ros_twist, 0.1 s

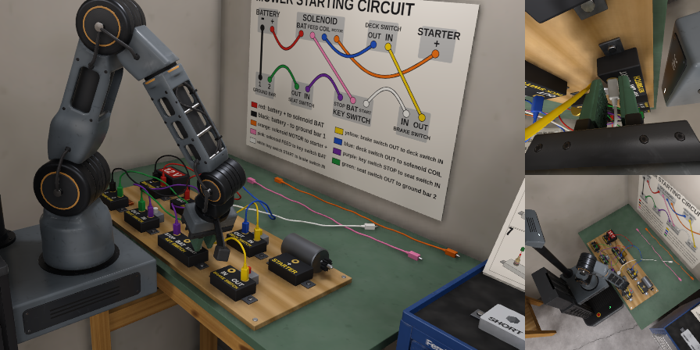R 273 -129 917, 9 47 -88, -99 17 -1, 18. Base. Camera -314 -972 1448, 62 70 -35, 76 -65 4

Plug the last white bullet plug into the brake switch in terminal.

twist: {linear: {x: 0.001, y: -0.026, z: 0.151}, angular: {x: -0.05, y: 0.00, z: 0.04}}
gripper: {position: 0.018}
cmd_vel: {linear: {x: 0.000, y: 0.000}, angular: {z: 0.00}}
